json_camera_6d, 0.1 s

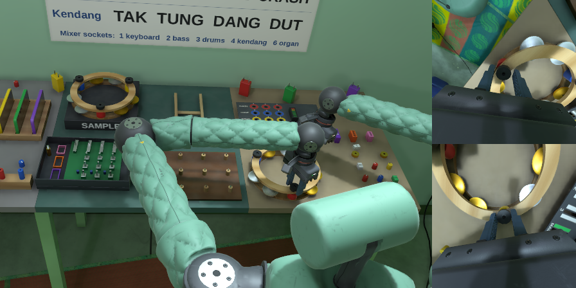R 317 25 1683, -26 79 55, -62 -58 54, 30. L 249 134 1558, -10 74 67, -54 -60 59, 39. Base. Camera 1166, 10 -74 -67
{"right": {"position": [0.317, 0.025, 1.683], "rotation": [-0.744, 0.202, -0.637, -0.616, -0.577, 0.536], "gripper": 0.030}, "left": {"position": [0.249, 0.134, 1.558], "rotation": [-0.836, 0.305, -0.456, -0.540, -0.604, 0.586], "gripper": 0.039}, "base": [0.000, 0.000, 0.000]}

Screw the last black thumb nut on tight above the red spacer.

{"right": {"position": [0.317, 0.024, 1.682], "rotation": [-0.743, 0.200, -0.639, -0.616, -0.578, 0.535], "gripper": 0.027}, "left": {"position": [0.248, 0.134, 1.558], "rotation": [-0.515, 0.538, -0.667, -0.852, -0.409, 0.328], "gripper": 0.039}, "base": [0.000, 0.000, 0.000]}
